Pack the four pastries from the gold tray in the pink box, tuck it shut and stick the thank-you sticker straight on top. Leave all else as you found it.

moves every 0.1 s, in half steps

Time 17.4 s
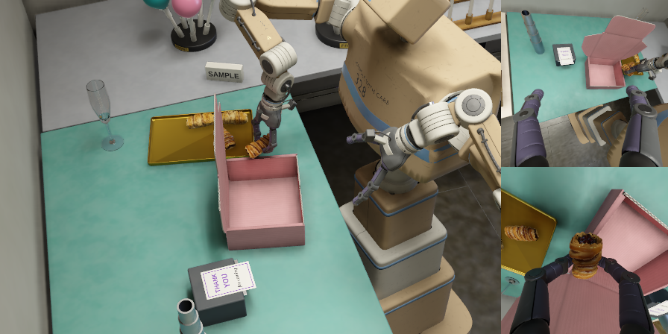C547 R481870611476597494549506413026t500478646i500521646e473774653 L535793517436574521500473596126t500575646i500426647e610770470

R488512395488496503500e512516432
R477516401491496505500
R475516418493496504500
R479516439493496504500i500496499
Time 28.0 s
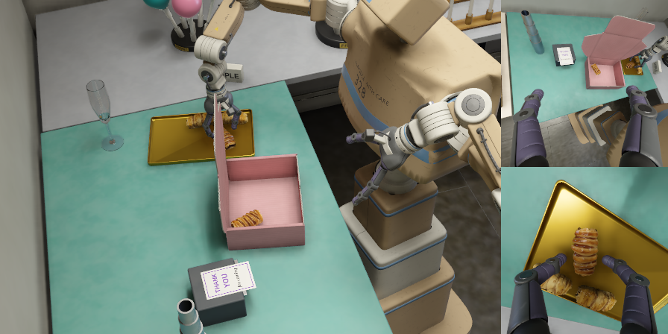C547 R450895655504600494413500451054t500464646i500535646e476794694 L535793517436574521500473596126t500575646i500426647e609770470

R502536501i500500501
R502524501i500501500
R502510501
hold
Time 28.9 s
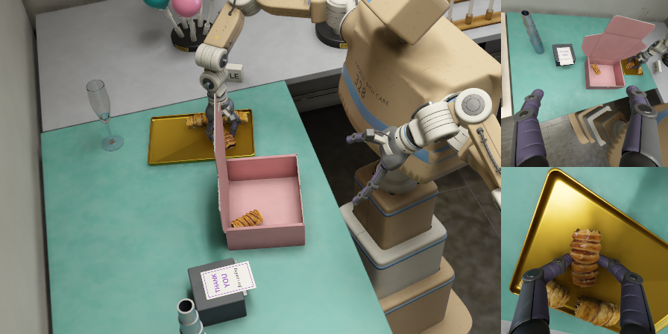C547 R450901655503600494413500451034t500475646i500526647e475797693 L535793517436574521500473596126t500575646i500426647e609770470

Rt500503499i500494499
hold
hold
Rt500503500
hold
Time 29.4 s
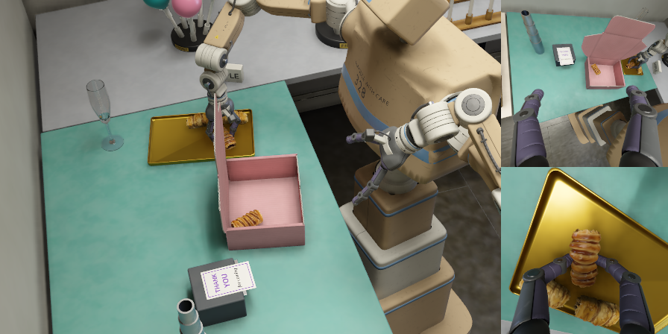C547 R450901655503600494413500451030t500476646i500523646e475797693 L535793517436574521500473596126t500575646i500426647e609770470

Ri500496499
Rt500503499
R504496499
Rt500503499i500496499
hold
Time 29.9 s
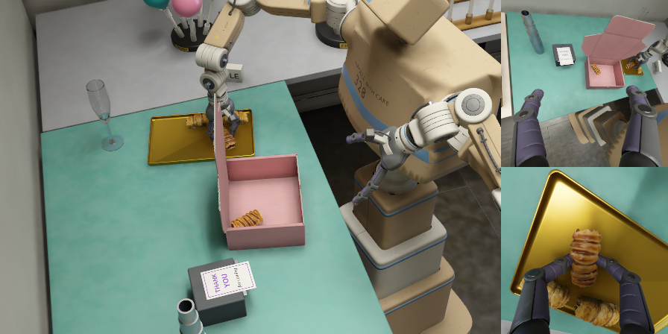C547 R450900655503600494413500451028t500477646i500522646e475797693 L535793517436574521500473596126t500575646i500426647e609770470

hold
hold
hold
R502498499
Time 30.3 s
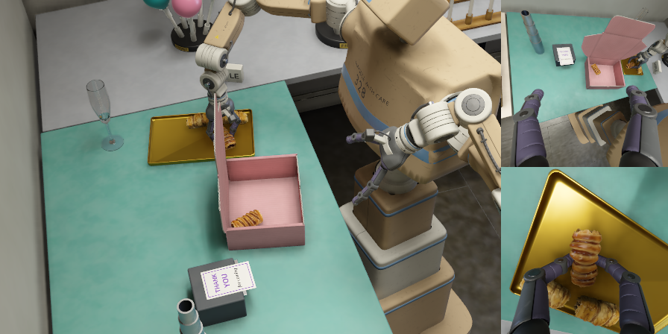C547 R450900655503600494413500451028t500477646i500522646e475797693 L535793517436574521500473596126t500575646i500426647e609770470

R502490499
R502470499
R508444500501496502500
R520416497499488502500
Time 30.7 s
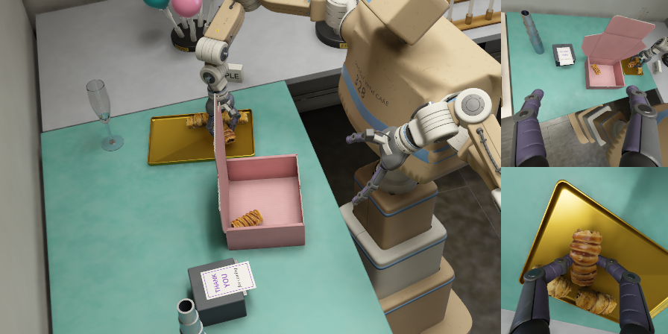C547 R451892655503600494414499448027t500477646i500522646e476794695 L535793517436574521500473596126t500575646i500426647e609770470

R529404492499482502500e513452525
R540414487499474504500e513454515
R548432478500466506500
R553450473500462506500
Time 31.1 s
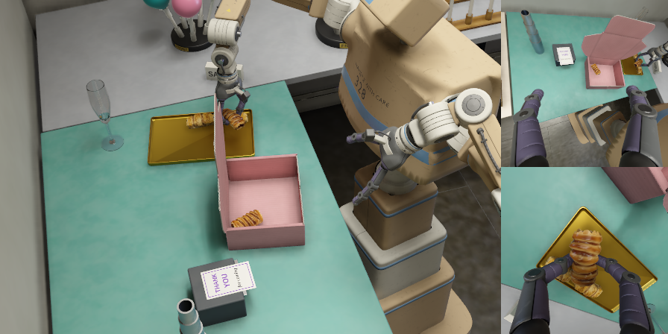C547 R460876651499600493427495432027t500478646i500522646e479785701 L535793517436574521500473596126t500575646i500426647e609771470

R549464468501462504500
R546474462501462504500
R541480453499462504500
R536484442499462504500
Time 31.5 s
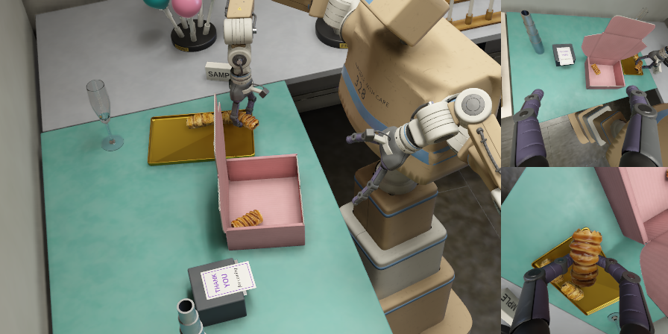C547 R469871642497600493449492414027t500478646i500522646e478782697 L535793517436574521500473596126t500575646i500426647e609770470

R529488434501464502500
R522492421501464502500
R515496411501462502500
R511498404498462501500e480494404
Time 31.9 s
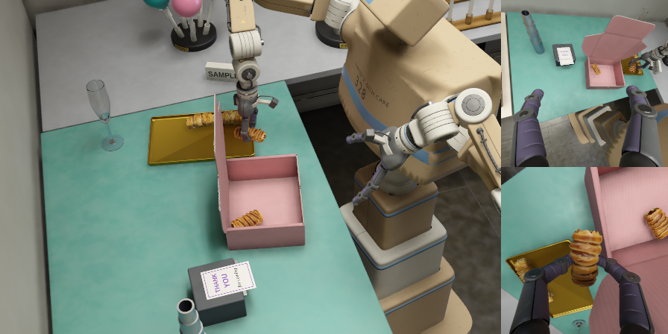C547 R473870624498600493475493403027t500478646i500522646e472780680 L535793517436574521500473596126t500575646i500426647e609770470

R508502400498464501500e486496398
R508506400498464501500e493500400
R509508404498462499500e502506402
R514510409499462498500
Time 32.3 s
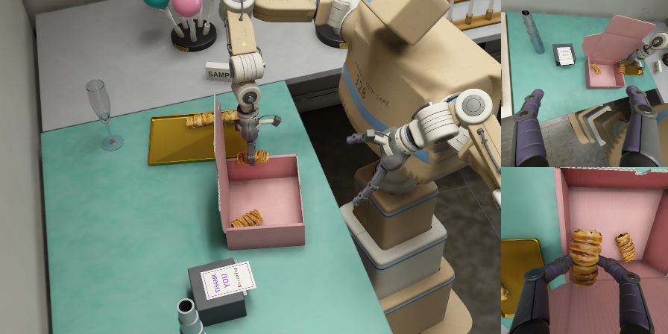C547 R474872602501600493503493400027t500478646i500522646e471779659 L535793517436574521500473596126t500575646i500426647e610770470

R519512418498464499500
R523514432498468499500
R520510451498476499500
R513504478
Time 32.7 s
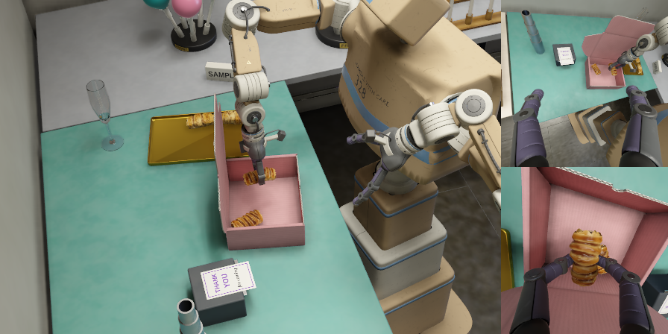C547 R479875588504600493524492403027t500478646i500522646e474782643 L535793516436574521500473596126t500575646i500426647e610770470

hold
R501498504
hold
hold
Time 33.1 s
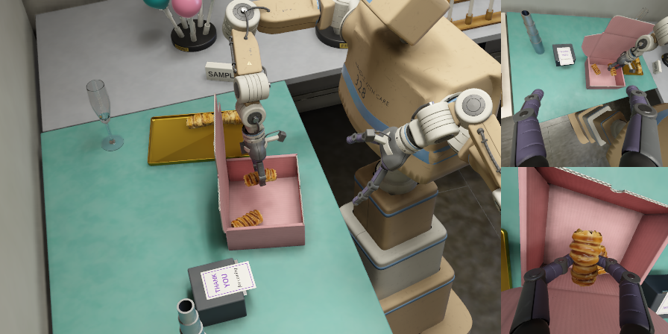C547 R479875588504600492524491403027t500478646i500522646e474782643 L535793517436574521500473596126t500575646i500426647e610770470

hold
hold
R500498506
hold
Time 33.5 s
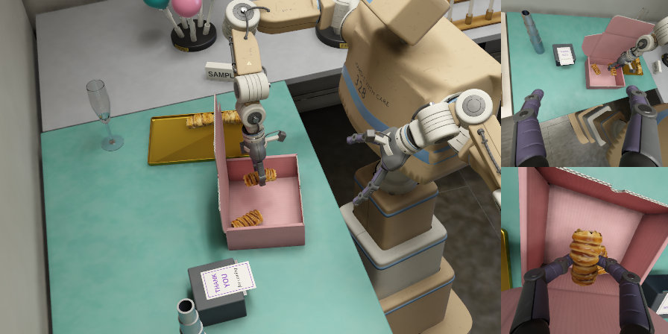C547 R479875588504600492523491403027t500478646i500522646e474782643 L535793517436574521500473596126t500575646i500426647e610770470

hold
hold
hold
hold
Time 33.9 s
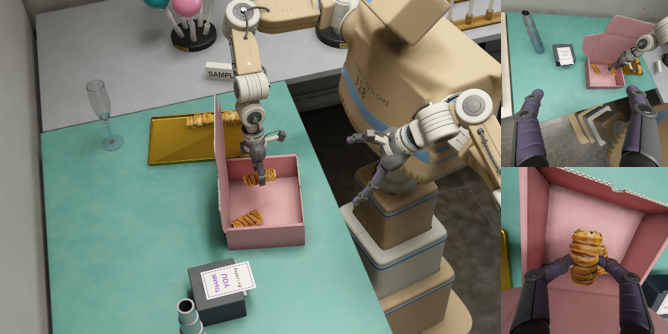C547 R479875588504600492523491403027t500478646i500522646e474782643 L535793517436574521500473596126t500575646i500426647e610770470

hold
hold
hold
hold
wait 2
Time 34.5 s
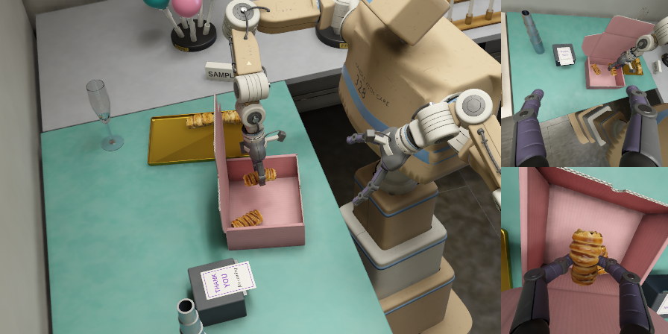C547 R479875588504600492523491403027t500478646i500522646e474782643 L535793517436574521500473596126t500575646i500426647e610770470

R514504484499490498500
R525512464501480496500
R536520451501474496500
R543530445499470496500
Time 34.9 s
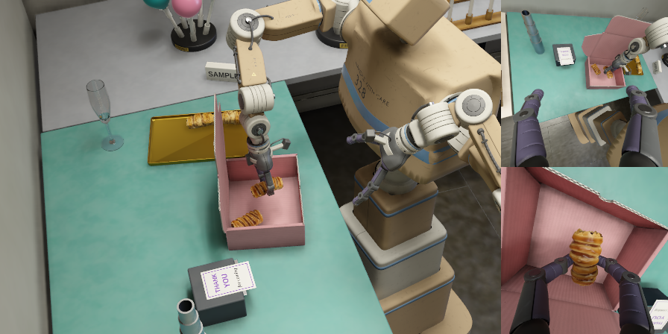C547 R485879580508600494538491408027t500478646i500521646e476785635 L535793516436574521500473596126t500575646i500426647e610770470

R542544451499472496500
R535554461499478496500e530534444
R528564474499484498500
R520568484498490499500
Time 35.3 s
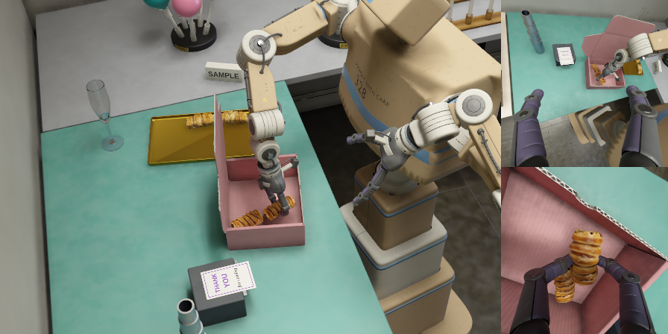C547 R492892572511599495551490415027t500478646i500521646e483792623 L535793516436574521500473596126t500575646i500426647e609770470

R512558492498494499500
R504542499
R502520501t500499500i500501500
Rt500492500i500508500
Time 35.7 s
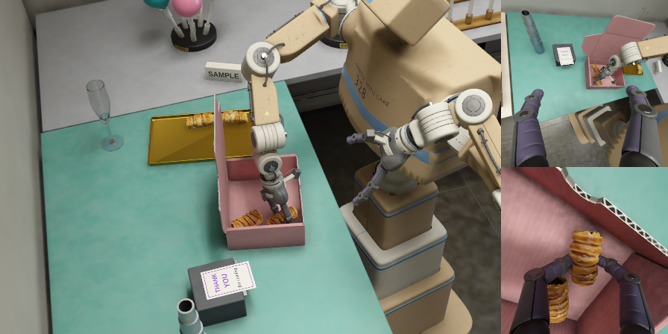C547 R493900571512599495553489416029t500477646i500522646e485800620 L535793517436574521500473596126t500575646i500426647e609770470

Rt500487500i500513500
Rt500488500i500512500
Rt500493500
hold
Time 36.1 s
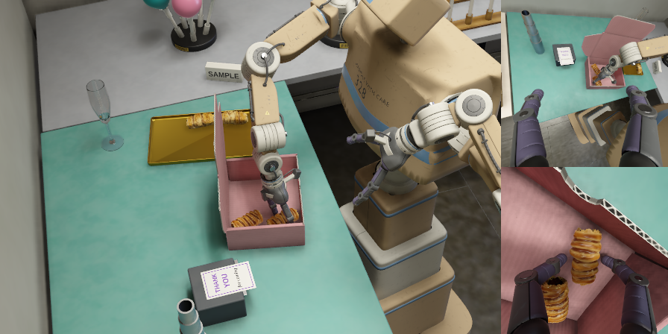C547 R493900571512599495553489416054t500464646i500535646e485800620 L535793517436574521500473596126t500575646i500426647e609770470

Ri500501500
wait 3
R498470507
R495440514501500502500
R490422530501502502500
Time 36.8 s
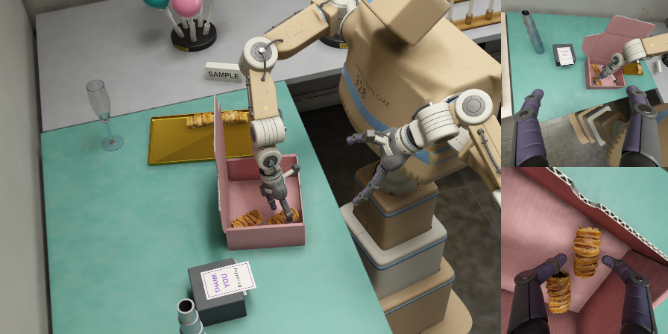C547 R492894572511599495553490416055t500464646i500535646e483795622 L535793516436574521500473596126t500575646i500426647e609770470

R484412548499506504500
R477422568500508506500e467434567
R471434585500508506500
R468448596500510506500
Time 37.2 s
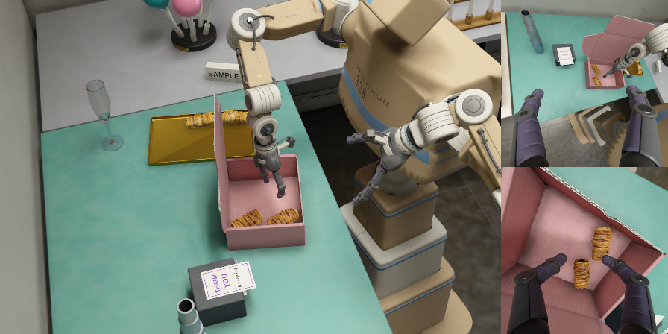C547 R487878585506600493549491413055t500464646i500535646e476782637 L535793517436574521500473596126t500575646i500426647e609770470

R468460602500512508500t500499500i500502500
R468470602503514510500
R467476605503514510500
R464484603501516512500e497482588
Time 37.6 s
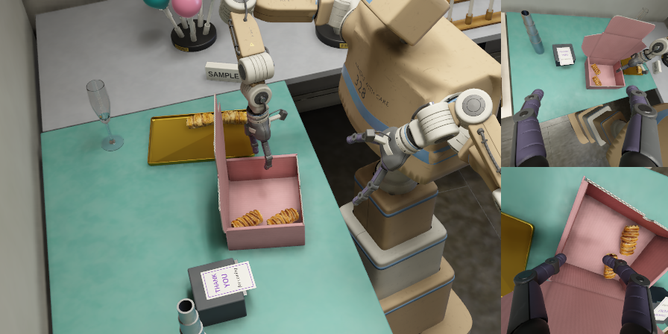C547 R479871606498600493540494409057t500463646i500537646e472777658 L535793517436574521500473596126t500575646i500426647e610770470

R462488604499518513500
R462496604499518513500
R460504604501518512500
R455508600501516512500
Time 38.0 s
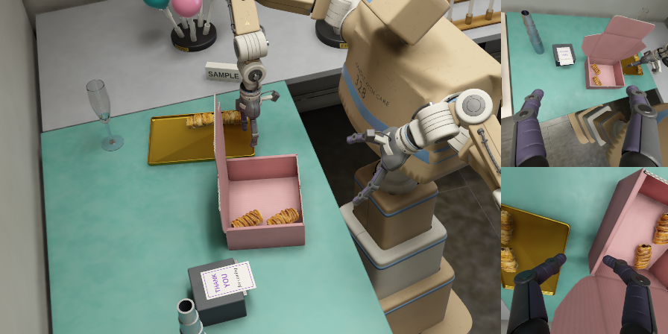C547 R470870628488599493528497404057t500463646i500537646e473776680 L535793517436574521500473596126t500575646i500426647e610770470

R448510597499516513500
R445508592499514513500e529514581
R440504589501514512500
R437502586501514512500
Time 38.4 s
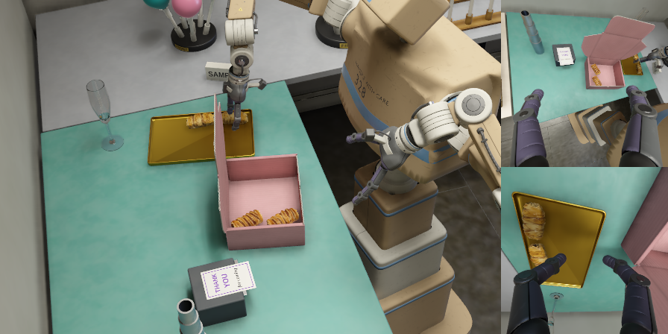C547 R457872648479598494518498402057t500463646i500537646e479780699 L535793517436574521500473596126t500575646i500426647e610770470

R436506584501512512500e534534563
R432510583501512512500
R431516581501512512500
R433528574501510512500
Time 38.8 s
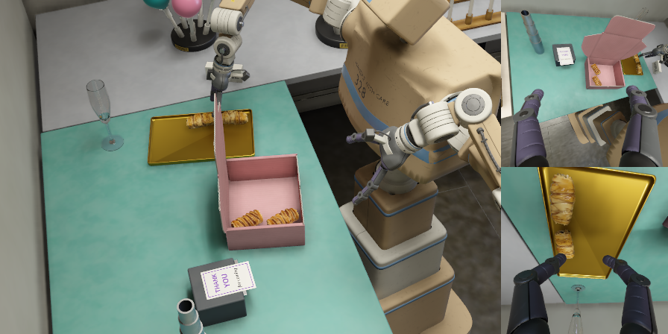C547 R444875664472596496510499401057t500463646i500537646e486786711 L535793517436574521500473596126t500575646i500426647e610770470

R441542564501510510500
R460548542500506508500
R478542518500502506500
R491526505
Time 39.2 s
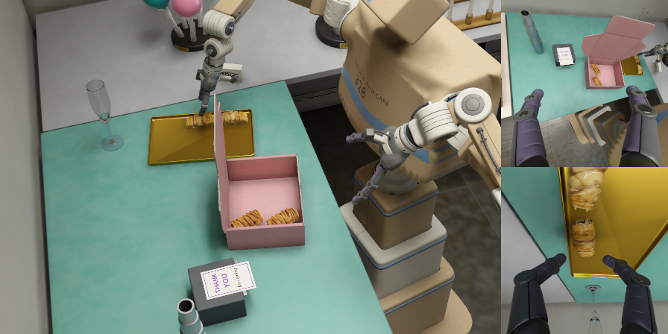C547 R432885676466594498505500400057t500463646i500537646e487791712 L535793517436574521500473596126t500575646i500426647e610770470

hold
hold
hold
hold
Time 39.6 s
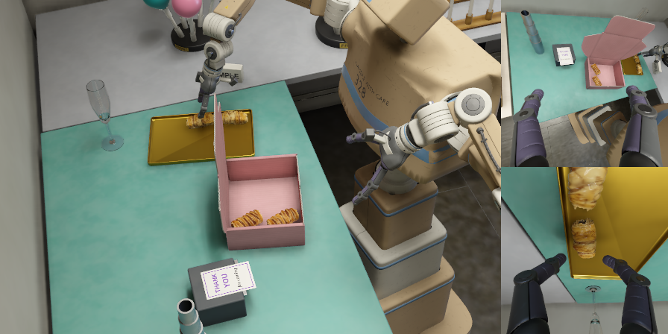C547 R432886676466594498505500400057t500463646i500537646e487792712 L535793517436574521500473596126t500575646i500426647e610770470

hold
R503496497
R505496495
R503496495
hold
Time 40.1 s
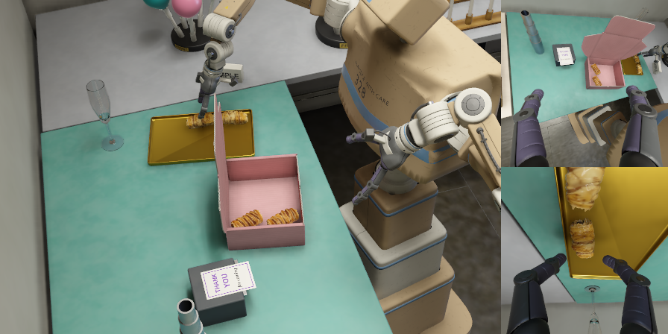C547 R432886675466594498505500400057t500463646i500537646e487792712 L535793517436574521500473596126t500575646i500426647e610770470

hold
R498514501500502500500t500503500i500497500
R494532502i500495500
R494540502t500504500
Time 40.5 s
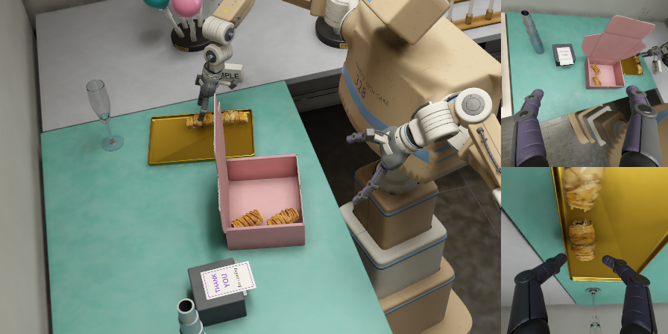C547 R431890675466594499504500400053t500465646i500535646e485793710 L535793517436574521500473596126t500575646i500426647e610770470

R496538501t500503500i500496500
R499532498t500500501i500499500
R503526495t500503500i500495500
R503516489t500501500i500500501e492516488
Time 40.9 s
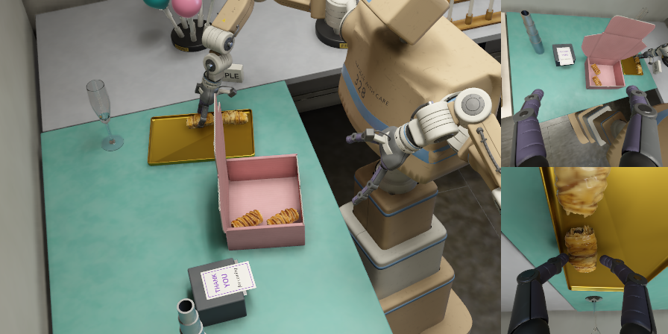C547 R430897675466594499504500400049t500467646i500532646e483796707 L535793517436574521500473596126t500575646i500426647e610770470

R502510485i500501500e495520491
R503508489t500499500i500502500e495516491
R503508495e496510493
R502504499e496502495
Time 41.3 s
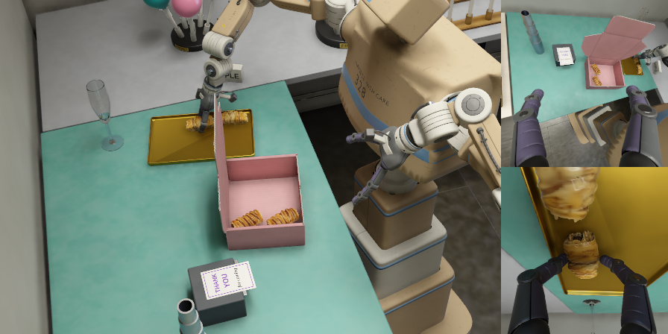C547 R430900672466594499504500400048t500467646i500532647e483799706 L535793517436574521500473596126t500575646i500426647e610770470

hold
hold
Rt500506500i500494500
Rt500502500i500497500
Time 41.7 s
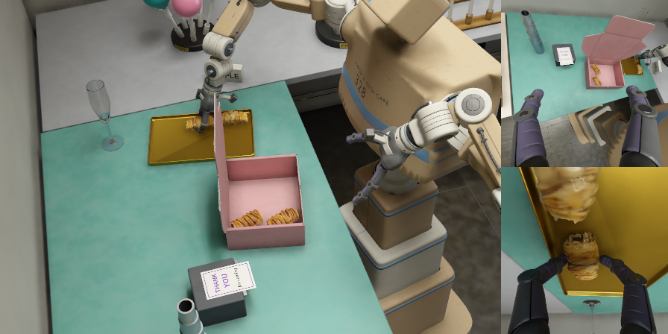C547 R431901672466594498504500400044t500470646i500530647e482799706 L535793517436574521500473596126t500575646i500426647e610770470

Rt500503499i500495499
Rt500503499i500495499
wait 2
Rt500502500i500497500
Rt500502500
Ri500497500
Rt500503500
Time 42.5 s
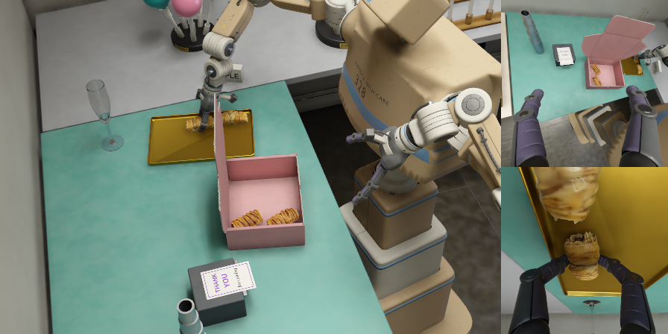C547 R431901673466594499504500400037t500473646i500526646e482799706 L535793517436574521500473596126t500575646i500426647e610770470

Ri500496500
hold
R502498501t500503499i500496499
Ri500496499
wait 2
Rt500502500
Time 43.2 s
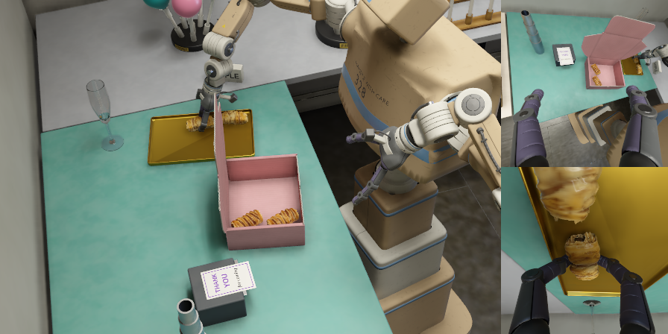C547 R431901673466594498504500400032t500475645i500524646e483799706 L535793517436574521500473596126t500575646i500426647e610770470

hold
R502486501
R504466501
R511440495t500502500
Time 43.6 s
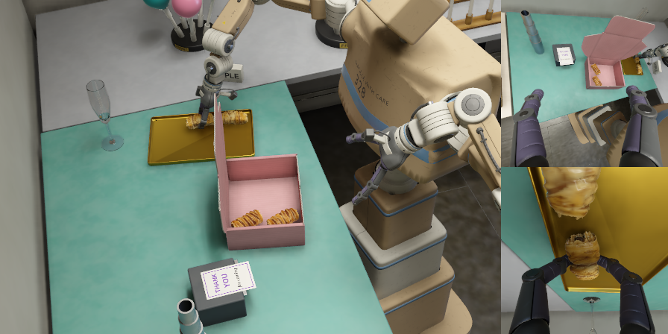C547 R431896673466594499504500400032t500475646i500524646e483798707 L535793517436574521500473596126t500575646i500426647e610770470

R523418487501496496500
R539408477502492493500
R558414461502490491500i500496499
R572430451503488489500t500503499
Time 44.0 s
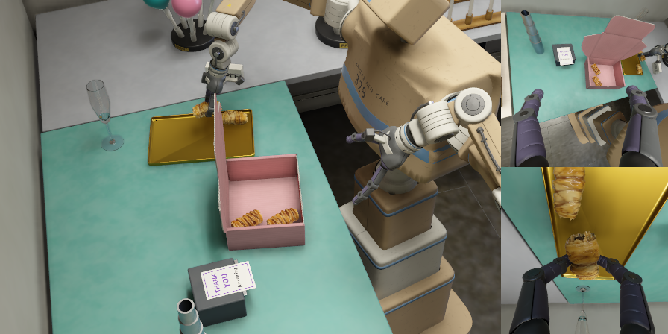C547 R441879666470595497510500400031t500476646i500523646e486791711 L535793517436574521500473596126t500575646i500426647e610770470

R580448443503486487500
R582462436503486487500e476474467
R580472430501486487500e470470452
R574480422501488489500t500502500e462470436
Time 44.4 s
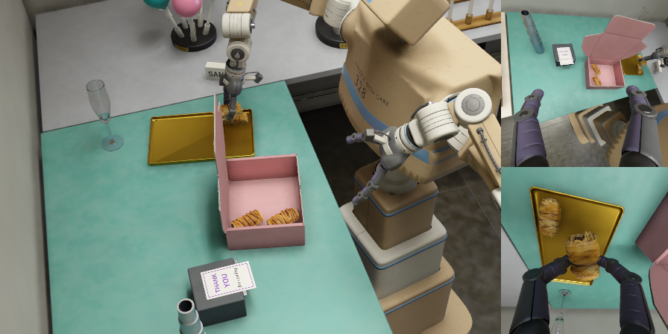C547 R457872653478597496520500402030t500476645i500523646e482786706 L535793517437574521500473596126t500575646i500426647e609770470

R570484414502490491500e456466417
R563486406500490494500e457470404
R553490405501492496500e464470392
R545494400501494496500e473466379
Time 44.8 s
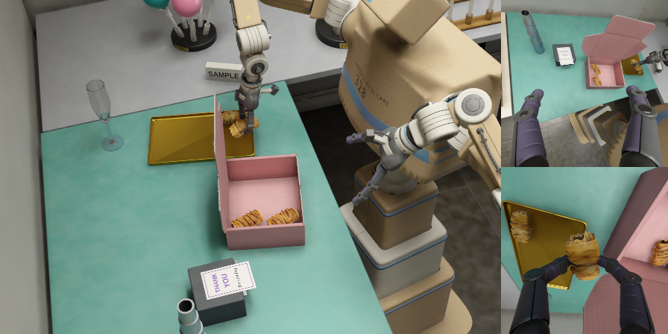C547 R470870632482598496526501403030t500476646i500523646e474779685 L535793517436574521500473596126t500575646i500426647e610770470

R538496398499494498500e483474378
R532502398498494499500e492492388
R526508397496492501500
R515516405497492505500
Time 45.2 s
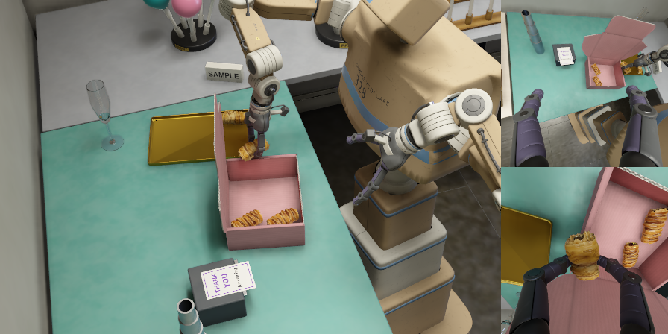C547 R475871612482598495530500405030t500476646i500523646e471776659 L535793517436574521500473596126t500575646i500426647e610770470

R500520423496492507500
R492518450496494507500
R495508481
hold
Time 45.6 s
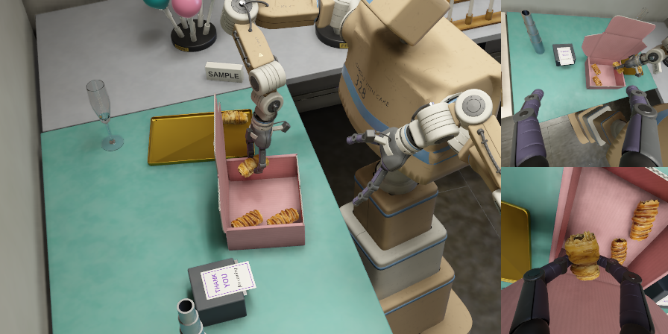C547 R475874600478597492534500406030t500476646i500523646e473780648 L535793517436574521500473596126t500575646i500426647e610770470

R501498504496500501500
hold
hold
hold
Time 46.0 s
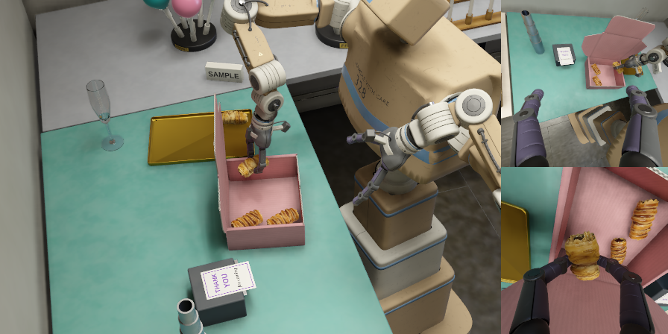C547 R475875600478597491534499406030t500476646i500523646e472780649 L535793517436574521500473596126t500575646i500426647e610770470

hold
hold
hold
hold
hold
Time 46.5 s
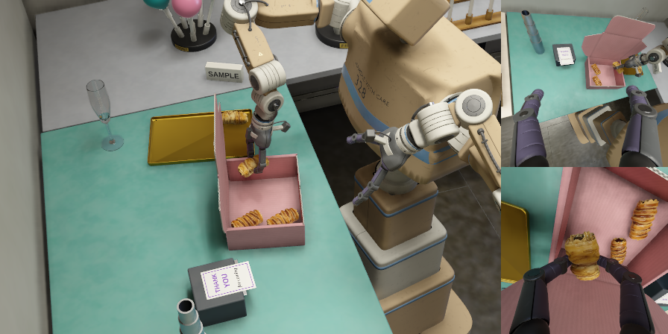C547 R475875600478597491534499406030t500476646i500523646e472780649 L535793517436574521500473596126t500575646i500426647e610770470

hold
hold
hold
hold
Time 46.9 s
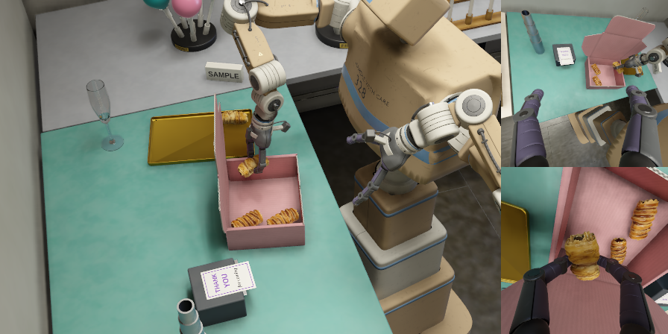C547 R475875600478597491534499406030t500476646i500523646e472780649 L535793517436574521500473596126t500575646i500426647e610770470

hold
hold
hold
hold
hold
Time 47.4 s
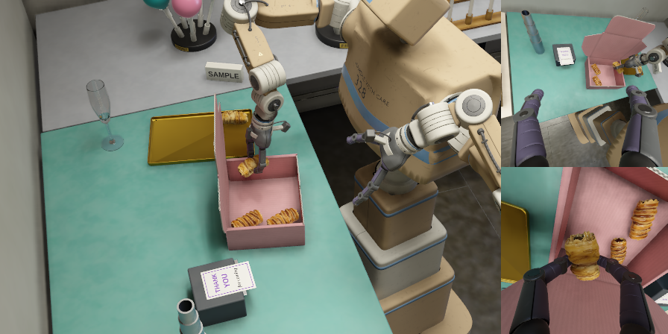C547 R475875600478597491534499406030t500476646i500523646e472780649 L535793517436574521500473596126t500575646i500426647e610770470

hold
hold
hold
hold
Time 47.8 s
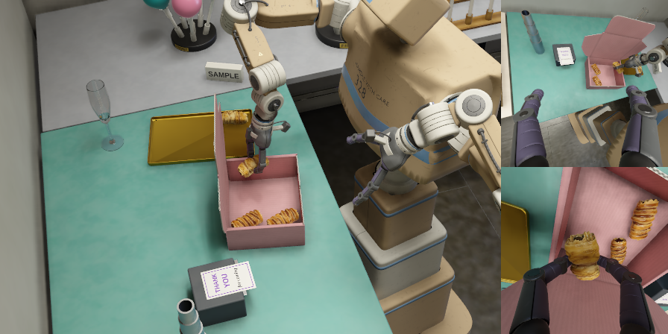C547 R475875600478597491534499406030t500476646i500523646e472780649 L535793517436574521500473596126t500575646i500426647e610770470

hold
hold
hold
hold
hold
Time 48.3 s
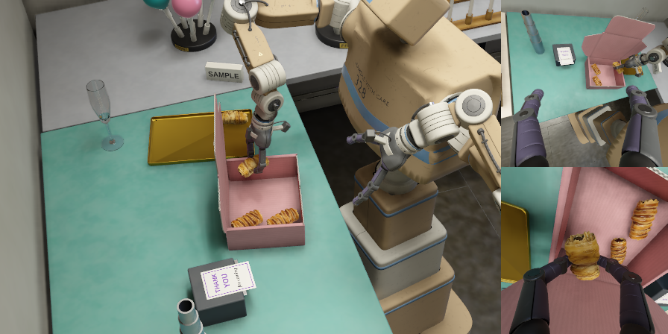C547 R475875600478597491534499406030t500476646i500523646e472780649 L535793517436574521500473596126t500575646i500426647e610770470

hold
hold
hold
R500500500501500502500
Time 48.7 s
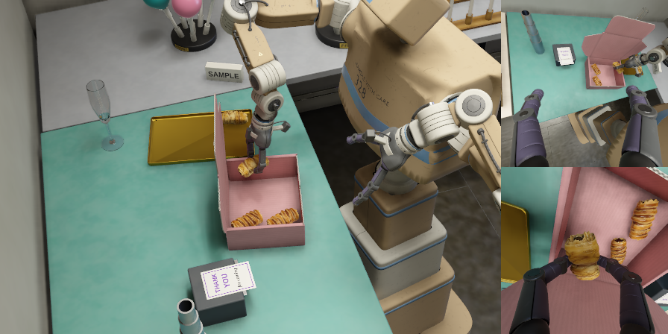C547 R475875600478597491534499406030t500476646i500523646e472780649 L535793517436574521500473596126t500575646i500426647e610770470

R490514488500498506500
R481530476496496509500
R477552475495496512500
R478566481497496511500
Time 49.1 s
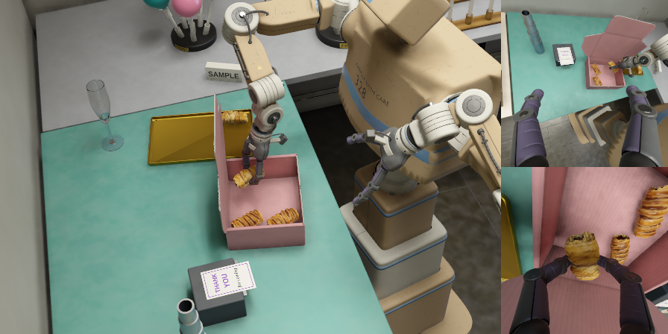C547 R471883595472595489536500407030t500476646i500523646e473786644 L535793516436574521500473596126t500575646i500426647e610770470

R482576486496498509500e502556479
R488576495498498507500e502552485
R496564499
R501544502
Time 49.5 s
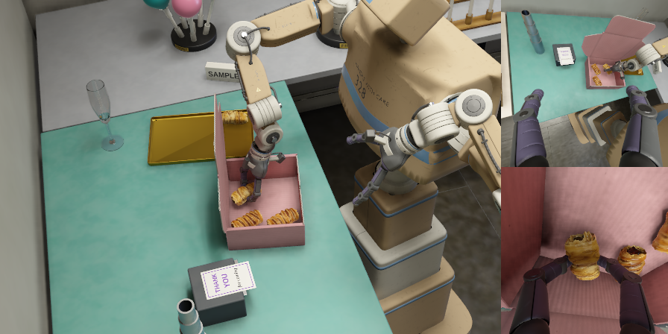C547 R468898593468594488537501407030t500477646i500523646e474797640 L535793517436574521500473596126t500575646i500426647e610770470

R501522502498500501500t500499500i500499500
Rt500493500i500506500
R501498504498500501500t500490500i500510501
Rt500491500i500510500
